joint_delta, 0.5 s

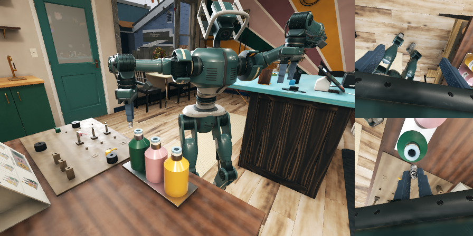R joints 83 99 -76 111 94 -96 118, 317 -494 1043, 0 0 -100, 96 -27 0, 16. L joints 128 38 -101 103 -59 96 -88, 401 142 1194, 0 0 -100, 47 -88 0, 110. Torso joints 434. Base. Camera 984 -482 1307, -89 25 -38, 26 97 2

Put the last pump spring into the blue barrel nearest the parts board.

R499492501502503503505484 B500500500
